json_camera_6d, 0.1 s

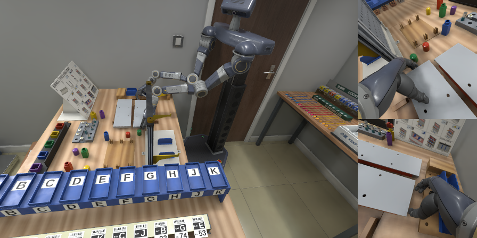R -303 -165 1454, -4 95 31, -100 -3 -5, 55, tips 15 11 124, 24 82 126, 6 82 125, -10 40 66, -22 39 60. L -247 19 1204, -41 61 68, 2 -74 67, 93, tips 15 7 125, 24 -101 126, 6 -100 125, -9 -40 65, -21 -39 60. Base. Camera 1610, 10 -79 -61
{"right": {"position": [-0.303, -0.165, 1.454], "rotation": [0.037, 0.309, -0.950, -0.998, -0.027, -0.048], "gripper": 0.055, "thumb": [0.015, 0.011, 0.124], "index": [0.024, 0.082, 0.126], "middle": [0.006, 0.082, 0.125], "ring": [-0.010, 0.040, 0.066], "little": [-0.022, 0.039, 0.060]}, "left": {"position": [-0.247, 0.019, 1.204], "rotation": [-0.910, -0.296, -0.290, 0.025, -0.738, 0.675], "gripper": 0.093, "thumb": [0.015, 0.007, 0.125], "index": [0.024, -0.101, 0.126], "middle": [0.006, -0.100, 0.125], "ring": [-0.009, -0.040, 0.065], "little": [-0.021, -0.039, 0.060]}, "base": [0.000, 0.000, 0.000]}

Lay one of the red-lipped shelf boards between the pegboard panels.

{"right": {"position": [-0.303, -0.162, 1.449], "rotation": [0.038, 0.311, -0.950, -0.998, -0.027, -0.049], "gripper": 0.056, "thumb": [0.015, 0.011, 0.124], "index": [0.023, 0.082, 0.126], "middle": [0.006, 0.083, 0.125], "ring": [-0.010, 0.041, 0.066], "little": [-0.021, 0.039, 0.059]}, "left": {"position": [-0.248, 0.016, 1.208], "rotation": [-0.910, -0.297, -0.290, 0.025, -0.737, 0.675], "gripper": 0.092, "thumb": [0.015, 0.007, 0.125], "index": [0.024, -0.100, 0.125], "middle": [0.006, -0.101, 0.125], "ring": [-0.009, -0.040, 0.065], "little": [-0.021, -0.038, 0.060]}, "base": [0.000, 0.000, 0.000]}
